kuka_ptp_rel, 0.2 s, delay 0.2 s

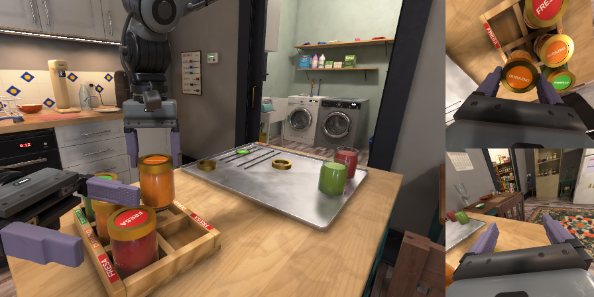R joints 23 29 -70 58 18 34 -135, 544 -106 172, 66 74 -10, 75 -66 0, 94. L joints 65 8 -110 86 -65 -22 -36, 352 5 163, -1 0 -100, -39 -92 0, 72. Torso joints 724. Base. Camera 809 -109 330, -81 50 -30, 52 86 1

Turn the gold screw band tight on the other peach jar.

L: PTP_REL {A1 -1.19, A2 -0.66, A3 -0.77, A4 -2.49, A5 1.69, A6 0.12, A7 -1.70}
L: GRIP(60.1)
